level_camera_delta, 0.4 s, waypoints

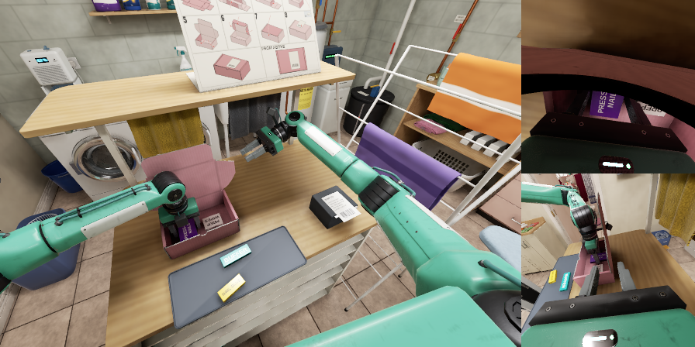R -50 434 574, -84 34 -42, -43 4 90, 36. L -254 617 392, 0 100 0, 91 0 42, 67. Base. Camera 636, 0 67 74, 100 0 0

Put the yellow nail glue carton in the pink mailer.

R500500500 L500474499 B500500500
